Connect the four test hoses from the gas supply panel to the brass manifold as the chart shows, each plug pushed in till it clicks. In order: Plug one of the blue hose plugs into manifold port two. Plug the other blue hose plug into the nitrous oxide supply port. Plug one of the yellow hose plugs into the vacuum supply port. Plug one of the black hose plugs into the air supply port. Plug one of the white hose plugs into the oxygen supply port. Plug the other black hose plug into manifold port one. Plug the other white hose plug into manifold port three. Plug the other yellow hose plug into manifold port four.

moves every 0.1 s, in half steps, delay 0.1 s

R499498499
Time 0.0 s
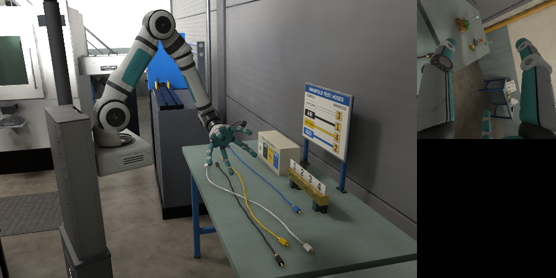C517 R519603538533528410413473459158t500410647i585472647m553573647r447573647l415472647e456495574

Rt500508503i496502502m498497502r503497502l504502502
Rt500537510i482508507m488484507r512485507l518508507
Rt500569507i461516510m475466510r526467510l538517510
R499500496t500591489i450520507m468456507r533458508l549522507
Rt500578476i455517502m470460502r531461502l545519502
Rt500546478i471511499m481475499r520475499l529512499
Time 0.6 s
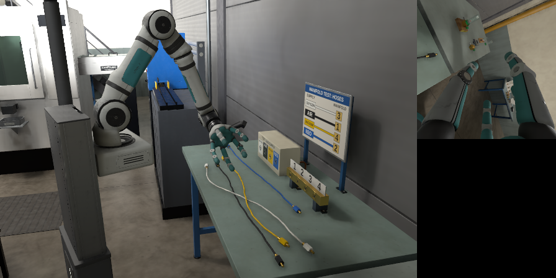C517 R519603538533528410413473459054t500491651i546489657m528538657r473540657l453490657e456495574

Rt500518489i494503500m496495500r507492499l506503500
R499498499t500505496i497501499m499498499r501499499l503501499
Rt500496503i494501492m497496492r504492491l508500492
Rt500490507i488501474m496494475r502494474l509498474
Rt500486509i497497459m500499458r498499458l505496458
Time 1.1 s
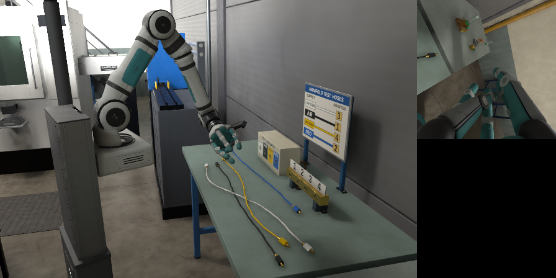C517 R519603538533528410413473459027t500519635i523496652m513519652r489519651l477498652e456495574

Rt500482511i504495464m503504464r497503464l494494462
Rt500484509i509495477m503506475r498505475
Rt500493504m502503490
Rt500497501i504499496m502502496r497503496l497499497
hold
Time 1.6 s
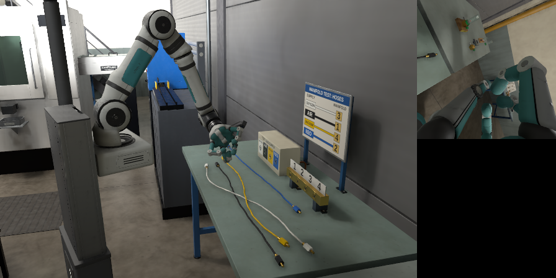C517 R519603538533528410413473459018t500501646i524492609m515521609r486520609l475492609e456495574

B502502500
Rr500501500 B506508500
B511516500
B517524500
B522532500
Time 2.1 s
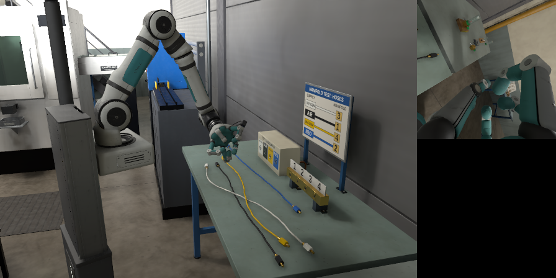C517 R520603543533528410413473459020t500500647i526492608m516521608r484522608l474492608e457495581

B527538500
B531544500
B534549501
B537553501
B539555500
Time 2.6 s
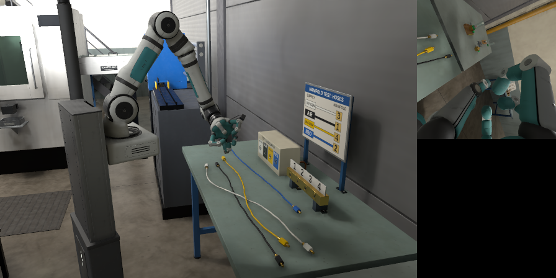C517 R521603571534528410413473459020t500500647i526492608m516521608r484522608l474492608e458495611

B540557500
B540557500
B540556501
B539554501
B536551500
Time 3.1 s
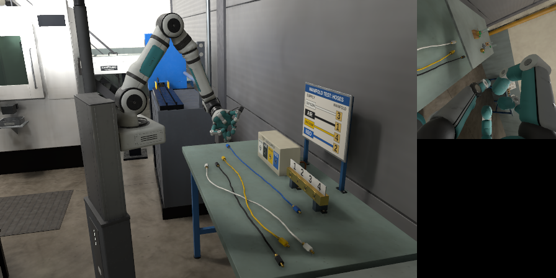C517 R523603609534528410413473459020t500500647i526492608m516521608r484522608l474492608e460495647

B533547500
B530542500
B526536500
B520529500
B515521500
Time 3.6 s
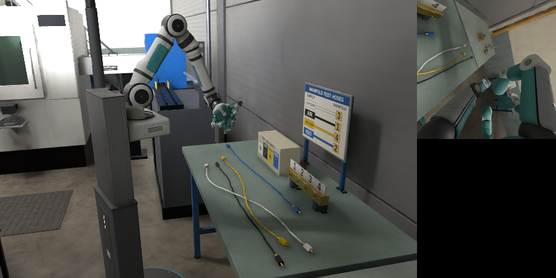C517 R525603637534528410413473459020t500500647i526492608m516521608r484522608l474492608e462495673

B509513500
B504506500
hold
hold
hold
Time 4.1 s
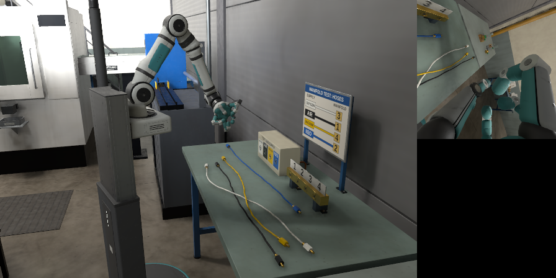C517 R525603642534528410413473459020t500500647i526492608m516521608r484522608l474492608e462495677

hold
Rt500506494i492502503l508502503
Rt500520481
Rt500520480i492502502l508502502
Rt500516479i492503502l508503502
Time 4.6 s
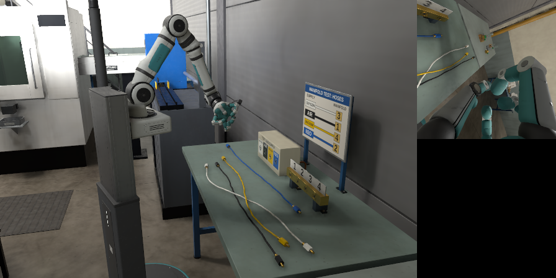C517 R525603642534528410413473459028t500513635i520493611m516521608r484522608l480493611e462495678

Rt500510482i492503502l508503502
Rt500507482i492503501l508503501
Rt500504482i492503501l508502501
Rt500502485i492502501l508502501
Ri491502501l509502501
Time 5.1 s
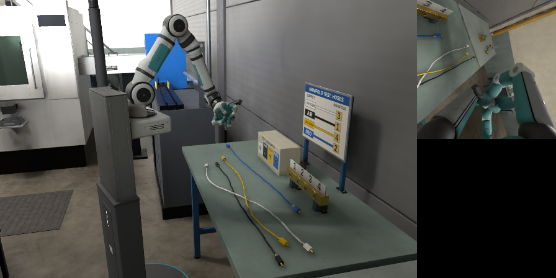C517 R525603642534528410413473459038t500527606i512497615m516521608r484522608l488497615e462495678

Rt500500497i491502500l508502500
Ri492502500l508503500
Ri491502500l509502500
Ri492501500l509502500
Ri493501501l507501501
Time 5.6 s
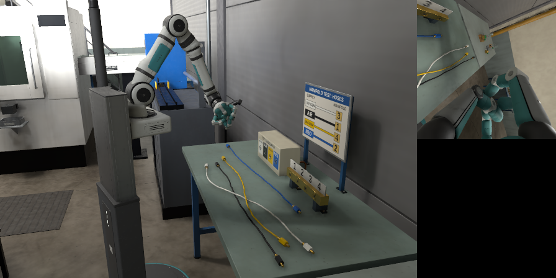C517 R525603642534528410413473459038t500528600i507500623m516521608r484522608l493499623e462495678

R497498494i494500502l506501501
Ri495500502l505500502
R497498494i497499503l504500503
Ri498499504l503500503
Ri499499504l501499504
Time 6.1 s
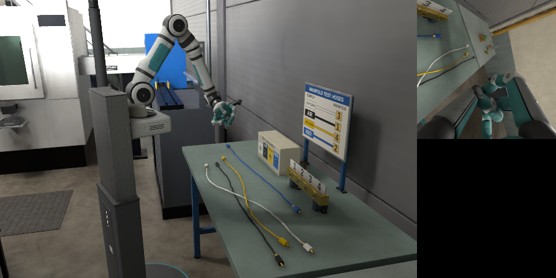C517 R525603642534528410413473459038t500528600i507499632m516521608r484522608l494499631e462495677

Ri500499504l500499504
Ri501498504l499499504
R497502497503502500500i502498505l498499505
R493506496504504499500i503498505l497499505
R492510494506506500500i503499505l496499505
R490514493508508500500i504499505l496498505
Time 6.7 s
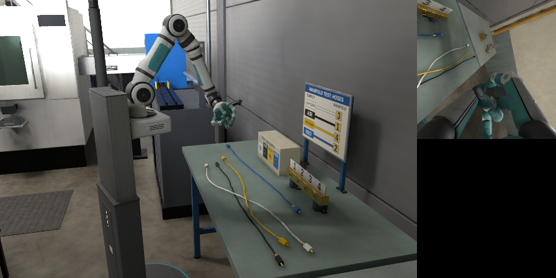C517 R524604641532530410412474460038t500528600i510497641m516521608r484522608l491497640e462495677

R487518493513512499500i505499505l495498505
R486524494516516499500
R483528494518518499500l497499502
R480532497520520498500
R479536498523522495500l499500501
